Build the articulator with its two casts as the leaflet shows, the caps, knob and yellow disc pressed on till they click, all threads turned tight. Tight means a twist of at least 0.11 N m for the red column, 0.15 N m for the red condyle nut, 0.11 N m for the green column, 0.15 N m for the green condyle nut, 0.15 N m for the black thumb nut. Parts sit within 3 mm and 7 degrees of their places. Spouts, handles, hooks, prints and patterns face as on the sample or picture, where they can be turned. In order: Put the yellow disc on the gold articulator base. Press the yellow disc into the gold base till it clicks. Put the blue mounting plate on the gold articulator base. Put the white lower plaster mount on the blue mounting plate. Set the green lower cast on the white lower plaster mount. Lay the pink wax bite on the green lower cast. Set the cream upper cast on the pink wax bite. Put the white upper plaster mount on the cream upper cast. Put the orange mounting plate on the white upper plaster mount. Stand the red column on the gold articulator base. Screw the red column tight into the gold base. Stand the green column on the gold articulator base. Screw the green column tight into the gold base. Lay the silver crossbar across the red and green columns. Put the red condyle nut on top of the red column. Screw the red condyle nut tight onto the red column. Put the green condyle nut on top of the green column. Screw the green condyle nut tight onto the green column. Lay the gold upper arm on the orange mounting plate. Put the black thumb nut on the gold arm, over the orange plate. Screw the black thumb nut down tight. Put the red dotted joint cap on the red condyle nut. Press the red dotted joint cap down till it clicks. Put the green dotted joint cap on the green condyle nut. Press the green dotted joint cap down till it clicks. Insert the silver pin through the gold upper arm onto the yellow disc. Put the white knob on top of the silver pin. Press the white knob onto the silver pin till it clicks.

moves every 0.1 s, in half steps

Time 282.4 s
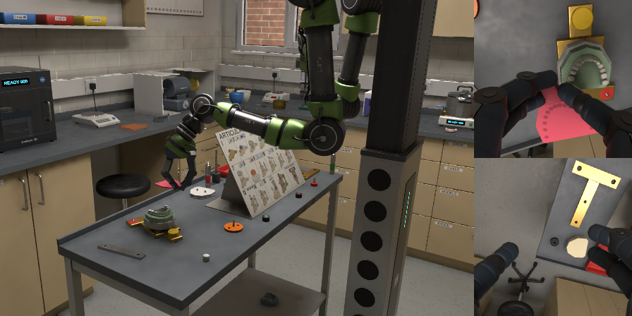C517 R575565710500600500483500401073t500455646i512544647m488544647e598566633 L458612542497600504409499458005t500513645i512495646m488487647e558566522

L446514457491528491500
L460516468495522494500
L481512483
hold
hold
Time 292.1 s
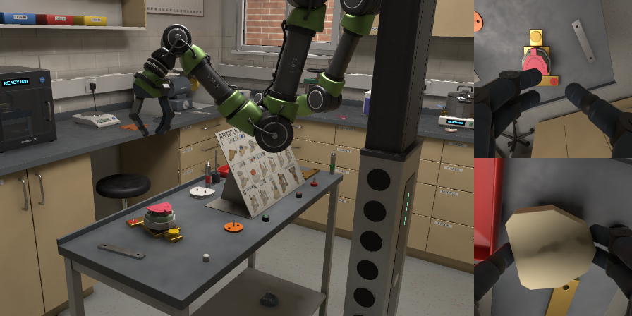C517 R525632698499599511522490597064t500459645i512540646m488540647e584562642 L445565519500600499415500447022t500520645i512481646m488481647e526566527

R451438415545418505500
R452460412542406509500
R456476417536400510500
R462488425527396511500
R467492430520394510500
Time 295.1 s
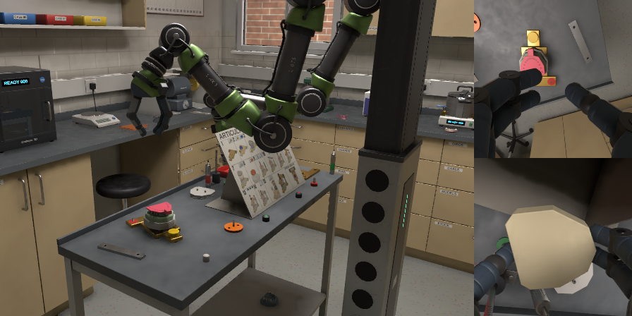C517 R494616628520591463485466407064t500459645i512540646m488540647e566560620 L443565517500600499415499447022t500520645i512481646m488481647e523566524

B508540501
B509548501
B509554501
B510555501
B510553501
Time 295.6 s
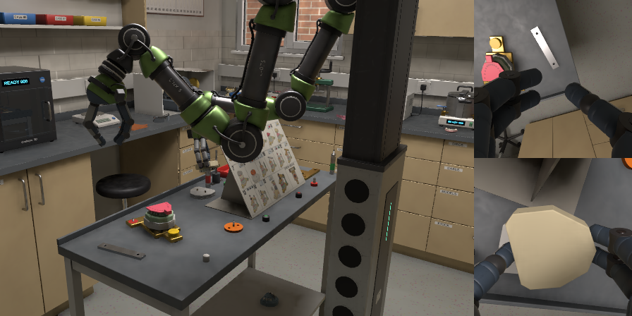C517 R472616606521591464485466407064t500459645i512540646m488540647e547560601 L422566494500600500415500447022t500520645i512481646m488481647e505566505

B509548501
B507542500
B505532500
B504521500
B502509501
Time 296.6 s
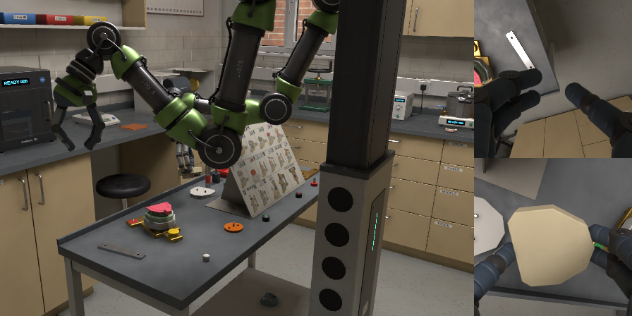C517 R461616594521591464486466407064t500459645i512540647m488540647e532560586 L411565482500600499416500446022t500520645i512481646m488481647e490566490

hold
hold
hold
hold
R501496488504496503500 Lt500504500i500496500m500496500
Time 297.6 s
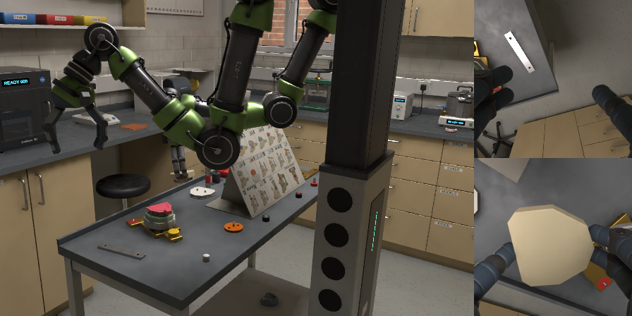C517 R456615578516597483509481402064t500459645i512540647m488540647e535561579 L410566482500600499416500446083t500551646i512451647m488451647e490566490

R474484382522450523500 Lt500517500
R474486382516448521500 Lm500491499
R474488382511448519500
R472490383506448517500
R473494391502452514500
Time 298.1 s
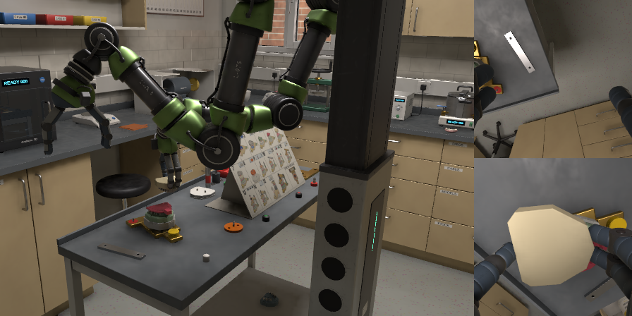C517 R449612553505600497547495412064t500459645i512540647m488540647e536561570 L410566482500600499416500446108t500563646i512438647m488438647e490566490

R477498405502456510500
R487504429501468506500
R491504451500478504500
R497502475
hold
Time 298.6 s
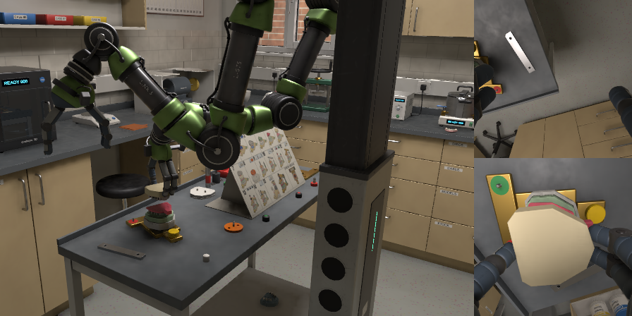C517 R446613540502600499563498422064t500459645i512540647m488540647e534560565 L410566482500600499416500446108t500563646i512438647m488438647e490566490

R504500498498498501500
hold
hold
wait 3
L504496500
hold
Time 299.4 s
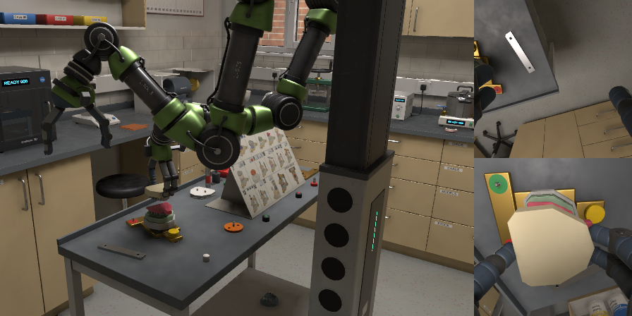C517 R446614540501600498563498423064t500459645i512540647m488540647e535560565 L410566482500600499416500446108t500563646i512438647m488438647e490566490

hold
hold
R502502499503500501500
R501510497504502500500
R500522496504502498500
R499530498504502498500
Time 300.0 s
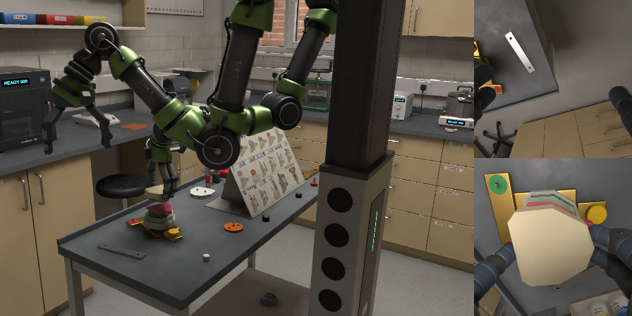C517 R446615540502600500563499422064t500459645i512540647m488540647e534560564 L410565482500600499416500446108t500563646i512438647m488438647e490566490

R500530500
R503524501
R503514501
R503508501
R503504501
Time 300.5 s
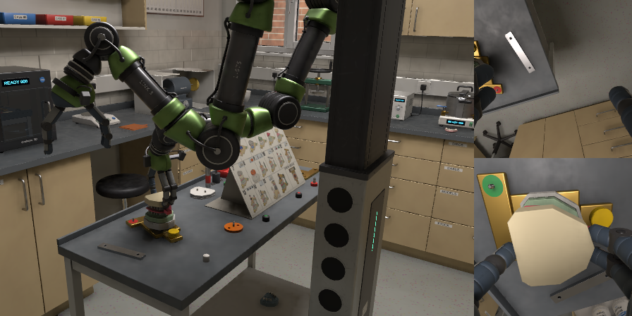C517 R446620540502600501563499422064t500459645i512540647m488540647e533559564 L410565482500600499416500446108t500563646i512438647m488438647e490566490

hold
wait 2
Rt500506500i500495500m500495500
R503496501t500501500i500500501m500500501 L506500504
R503494501t500499500i500502500m500502500 L513508514502494499500
R503488501t500497500i500503500m500503500 L524522528504486498500
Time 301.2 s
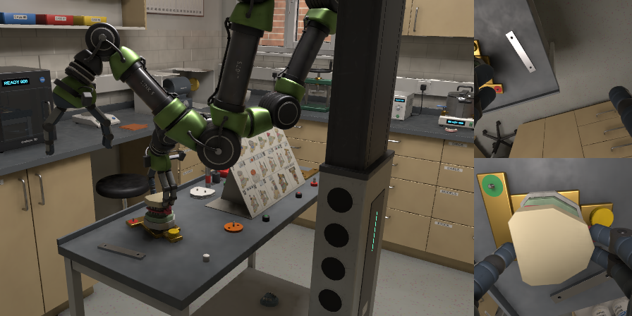C517 R446621540502600501563499422067t500458646i512541647m488542647e533559564 L411566482500600500416500446108t500563646i512438647m488438647e491566490

R504476500t500496500i500503500m500503500 L542544553509472496500
R507462506t500494500i500506500m500505500 L562564577514462493500
R517448532500510500500i500505500 L577580594518452492500
R530438563500520500500t500497500 L583588602522446490500
R545438596500532500500 L585590606527442492500
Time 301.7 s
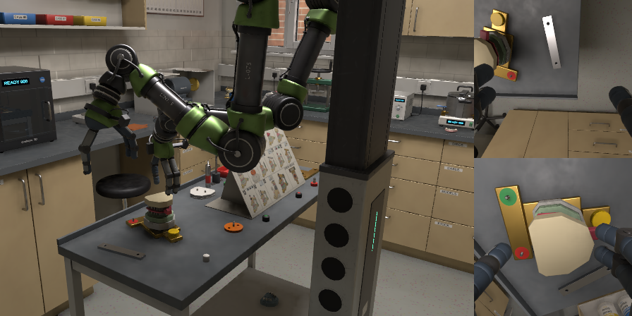C517 R448611546502600501557499418078t500452646i512547647m488547647e535560566 L424582500504599513438512423108t500563646i512438647m488438647e504568490

R555442618498538501500 L585590606532440492500
R561448630500542500500 L587590605537434494500
R564450636500544500500 L588588607539428493500
R564452636500544500500 L587584610540418495500
R563456634500542500500 L585578611540408497500
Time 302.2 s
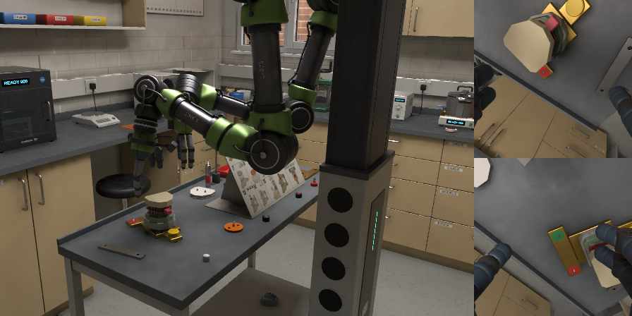C517 R460600574501600499529499404079t500452646i512547647m488547647e546565576 L442601524494592538484537408108t500563646i512438647m488438647e521567483

R562458628501540497500 L579568609536400496500
R562460623501538497500 L571560606530396497500
R562460619502534499500 L563552605522394496500
R565460615500530500500 L555546609517394494500
R569460614500526500500 L549542614511394490500
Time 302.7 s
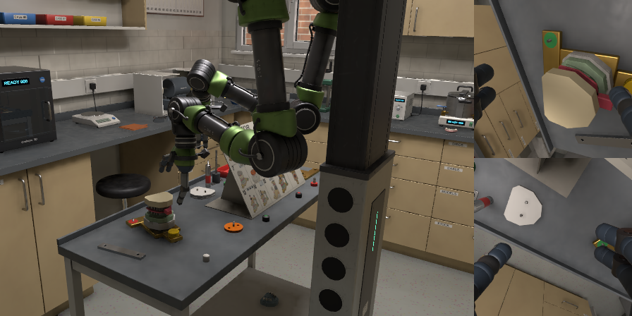C517 R473591600501600498504498400079t500452646i512547647m488547647e553567581 L455613547464585538550552430108t500563646i512438647m488438647e523565473

R576458615502522499500 L543542621506392484500
R583458616503518501500 L539540630501388478500
R590456617503516501500 L535536636496384469500
R594454615503516501500 L534534643497382460500
R598454615502514499500 L531532647501380455500
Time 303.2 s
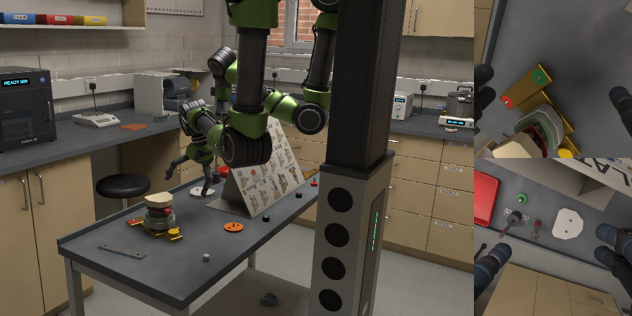C517 R491582625500600498490498400079t500452646i512547647m488547647e561567584 L462622574463593503593537493108t500563646i512438647m488438647e506568493

R599454613504512498500 L529530648507378455500
R603456611504510498500 L527530648515376457500
R604456608 L527530647521378464500
R607458607 L524532637522388472500
R607458607504502498500 L520528619521402479500
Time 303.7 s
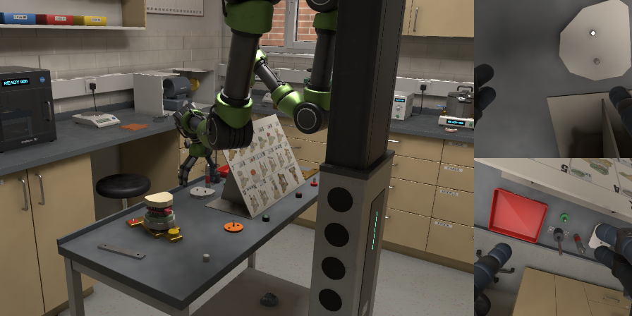C517 R511574646500600499485499401079t500452646i512547647m488547647e563568585 L468629601491599492575512565108t500563646i512438647m488438647e496563515

R608458608 L515522588518426487500
R605462606 L508514560514450491500
R597466598
R585472582
R564480561 L497498504504496500500
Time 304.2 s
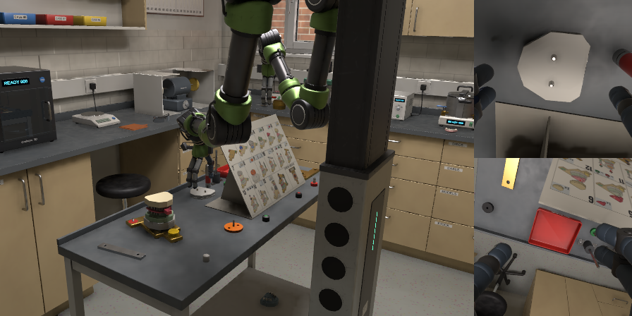C517 R532567668500600499484499401079t500452646i512547647m488547647e561567594 L471633614500600497547503588108t500563646i512438647m488438647e495562520

R542488538
R522494518 L499498498
hold
hold
hold
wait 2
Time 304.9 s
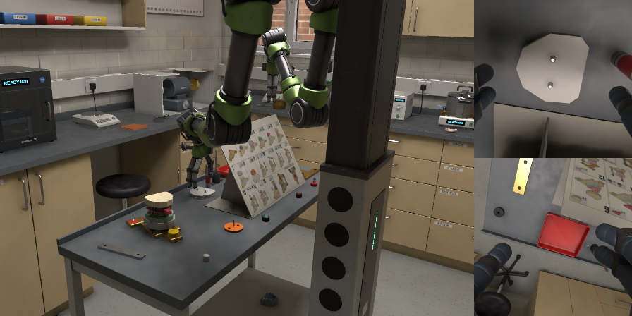C517 R537565674501600500484500401079t500452646i512547647m488547647e561566597 L470633614499600499547501588108t500563646i512438647m488438647e495562520

R500498496
R497496495 L497498495
R497496493
hold
R500498496
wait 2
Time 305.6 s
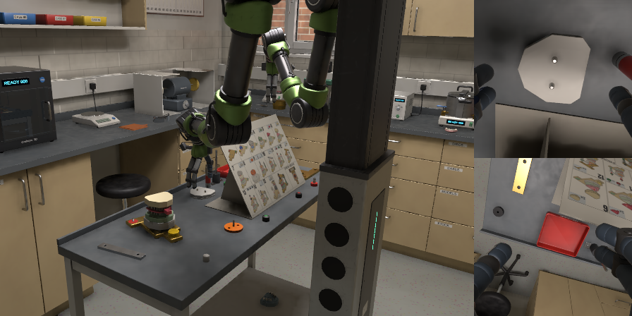C517 R537565673501600500484500401079t500452646i512547647m488547647e561566597 L470633614499600499547501588108t500563646i512438647m488438647e495562520

L501506497t500496500i500504500m500505500
L500514496
L500528496t500496500i500504500m500505500
L500540496t500496500i500504500m500505500
L500544496t500496500i500504500m500505500
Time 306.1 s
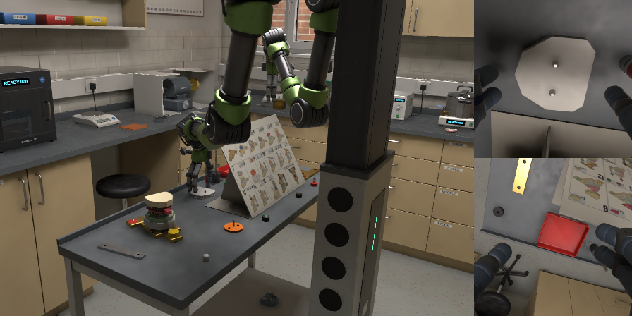C517 R537565673501600500484500401079t500452646i512547647m488547647e561566597 L470638613499600498547502588097t500558646i512443647m488444646e494562520

L500544496t500496500i500504500m500506500
L499534498t500496500i500505500m500506500
L501522497t500496500i500505500m500506500
L501510497t500496500i500505500m500506500
Lt500496500i500505500m500506500
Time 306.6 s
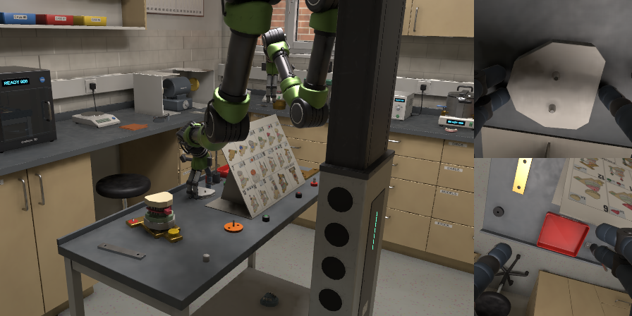C517 R537565673501600500484500401079t500452646i512547647m488547647e561566597 L470644613499600499547502588084t500552646i512450647m488453646e494561522

L501500497t500496500i500505500m500505500
Lt500495500i500505500m500505500
Lt500495500i500505500m500505500
Lt500501500i500505500m500501500
Lt500501500i500505500
Lt500497500i500501500m500503500
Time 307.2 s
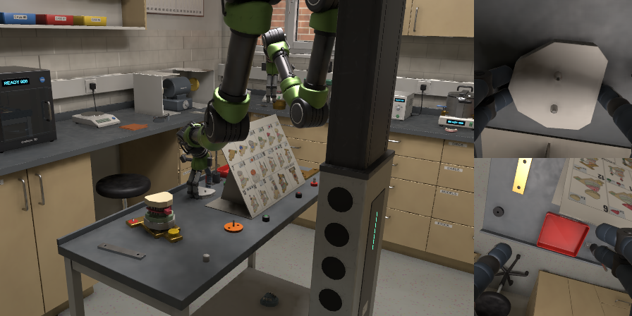C517 R537565673501600500484500401079t500452646i512547647m488547647e561566597 L470644613499600499547502588077t500550646i512456647m488456646e494561522

Lt500491500i500503500m500506500
Lt500487500i500505500m500508500
Li500507500
Lt500489499i500508499m500509499
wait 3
L501494497
L501490497
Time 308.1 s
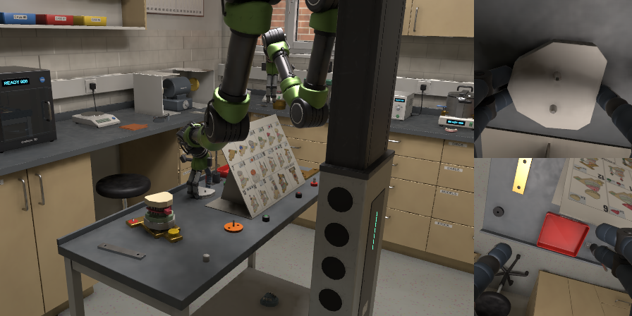C517 R537565673501600500484500401079t500452646i512547647m488547647e561566597 L470644613499600499547502588074t500547645i512456646m488456646e494561522

L498478492500498500500
L496464482500494500500
L489446457500482500500
L481432432501468502500
L473428404501456502500
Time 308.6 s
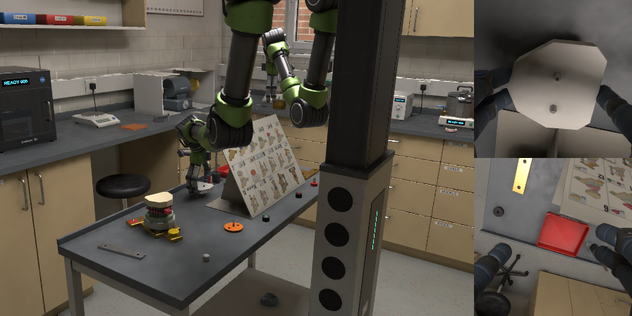C517 R537565674501600500484500401079t500452646i512547647m488547647e561566597 L468636608499600499539501592074t500547645i512456646m488456646e496564514

L468428389500448500500
L466432384500446500500
L464436380500444500500
L464440380500442500500
L463442378498442501500
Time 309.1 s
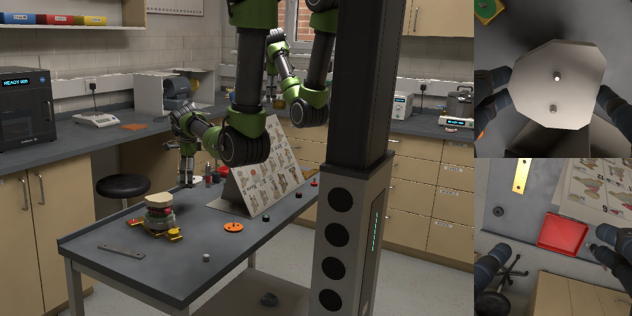C517 R537565673500600500484500401079t500452646i512547647m488547647e561566597 L461622584500600499500501600074t500547645i512456646m488456646e506568492

L463444378498442501500
L462446376498442501500
L461452375498444501500
L460458373498444501500
L464468380498448501500
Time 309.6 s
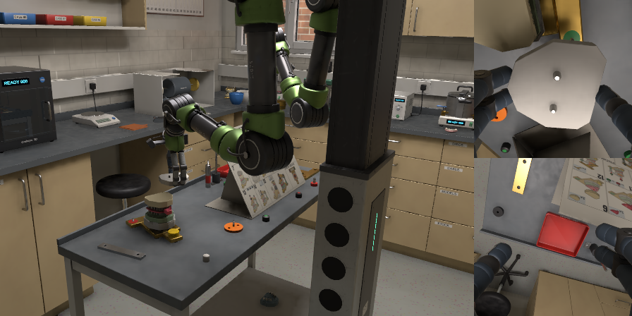C517 R537565673500600500484500401079t500452646i512547647m488547647e561566597 L453611558501600499459501591074t500547645i512456646m488456646e517567479

L468476394498454501500
L475486419497466499500
L483494444497476499500
L490498469
L496498486498494501500
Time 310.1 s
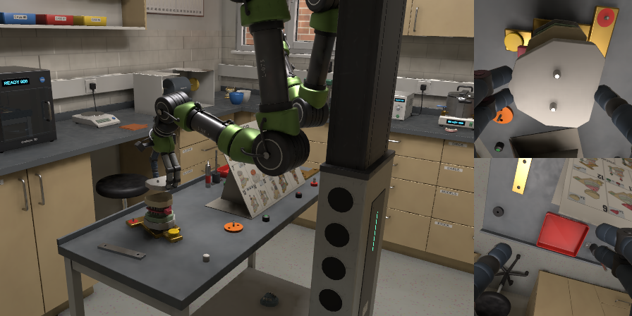C517 R537565673501600500484500401079t500452646i512547647m488547647e561566597 L448608542502600499438502578074t500547645i512456646m488456646e525565476

hold
hold
hold
L497504495
L497510493501500502500
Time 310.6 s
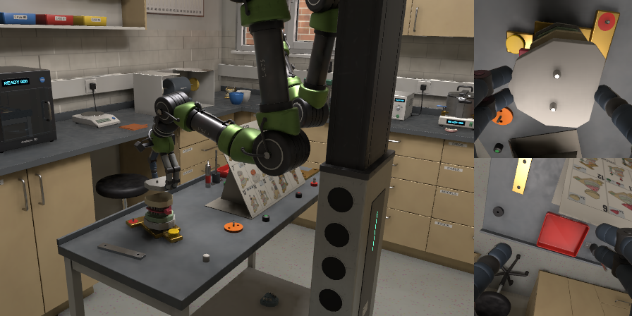C517 R537565673501600500484500401079t500452646i512547647m488547647e561566597 L447608541501600498437502578074t500547645i512456646m488456646e525565476

L493520490501498502500
L493528490503498501500
L494534492
L497536495
L500530496
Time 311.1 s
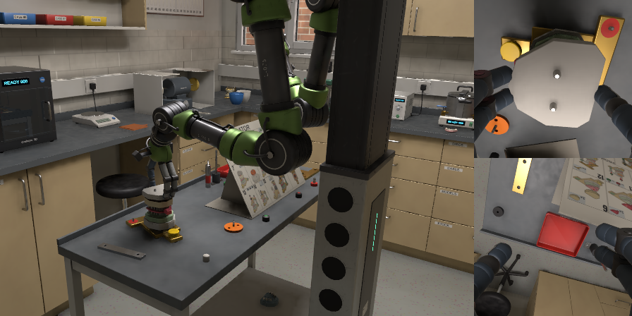C517 R537565673501600500484500401079t500452646i512547647m488547647e561566597 L446615540501600499437501577074t500547645i512456646m488456646e526565476

L501522497
L502514499
L502510499
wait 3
L501500497t500495500i500504500m500505500
L501498497t500501500i500500501m500500501
L501496497t500501500i500498500m500498500
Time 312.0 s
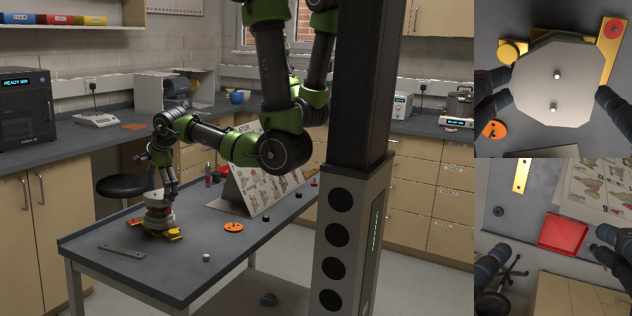C517 R537565673501600500484500401079t500452646i512547647m488547647e561566597 L446617540501600499437501577075t500548645i512455646m488456646e526565476

L501492497t500503500i500497500m500497500
L501482497t500503500i500496500m500496500
L501470497t500506500i500494500m500493500
L504458494501500502500t500504500
L506452489504502503500t500502500m500496500
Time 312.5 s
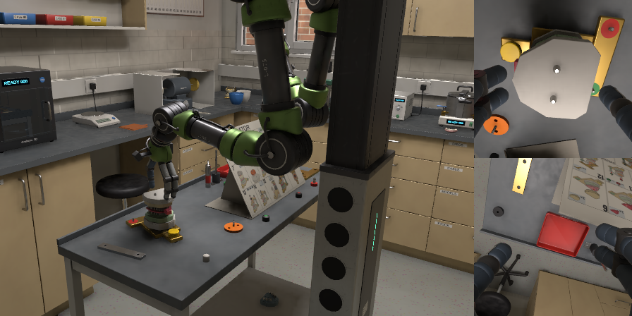C517 R537565673501600500484500401079t500452646i512547647m488547647e561566597 L446613539500600499437501577087t500554645i512449647m488449647e527565475

L509464481504504505500
L511480477507506506500
L509494481
L506498489
hold
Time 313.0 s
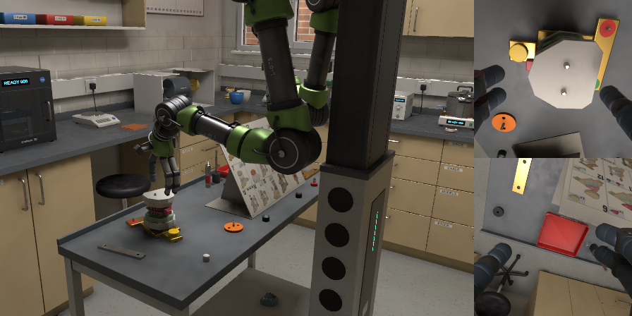C517 R537565673501600500484500401079t500452646i512547647m488547647e561566597 L447609536498600503439496579089t500554645i512448647m488448647e531563474

hold
hold
B495495500
B487485500
R508498498501500502500 B477474500
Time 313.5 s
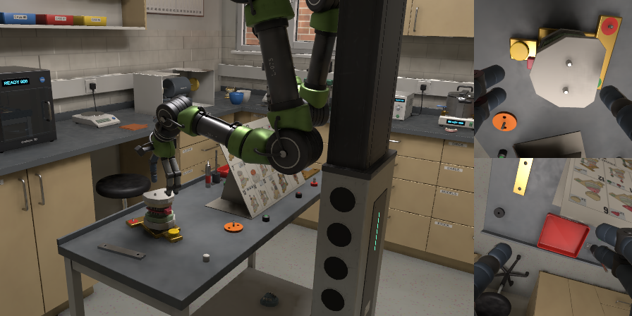C517 R538565674501600500484500401079t500452646i512547647m488547647e565566598 L449609537498600503439496579089t500554645i512448647m488448647e535563475

B469465501
B464458501
B461455500
B460455500
R493500499 B462457500
